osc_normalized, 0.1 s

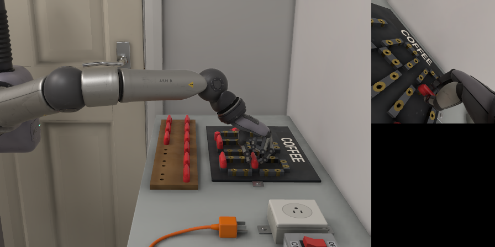R 680 -240 18, 3 1 -100, 100 -6 3, 8, tips 11 28 104, 16 48 105, 2 49 104, -9 36 47. Base. Camera 490 -1174 426, 3 94 -33, 100 -4 0

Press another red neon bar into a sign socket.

[0.000, 0.000, 0.000, 0.000, 0.000, 0.000, 1.00, -0.019, -0.088, 0.044, 0.000, 0.063, 0.031, -0.006, 0.044, 0.025, 0.000, 0.000, 0.000, 0.000, 0.000, 0.000]
